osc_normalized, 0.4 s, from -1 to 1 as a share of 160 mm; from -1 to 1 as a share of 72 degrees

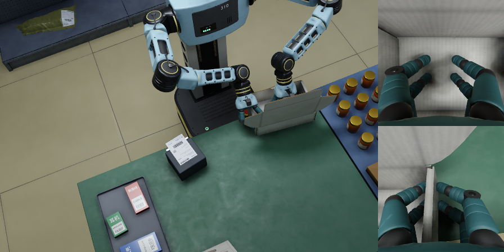R 520 -39 814, 75 -9 -65, -15 -99 -3, 7, tips 19 -25 129, 19 -1 126, -19 0 126, -19 -27 132. L 508 122 806, 42 -7 -90, -16 -99 0, 34, tips 18 25 131, 19 -25 131, -19 -25 131, -19 26 132. Base. Camera 1303 -437 2368, -50 9 -86, 37 92 -12

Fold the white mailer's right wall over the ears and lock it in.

[-0.001, -0.001, -0.048, 0.000, 0.000, 0.000, 1.00, 0.000, 0.000, 0.000, 0.000, 0.002, 0.008, 0.000, 0.000, 0.000, 0.000, 0.000, 0.000, 0.000, 0.000, 0.000, 0.000, 0.000, 0.000, 0.38, 0.000, 0.000, 0.000, 0.000, 0.000, 0.000, 0.000, -0.006, 0.000, 0.000, 0.000, 0.000, 0.000, 0.000, 0.000]
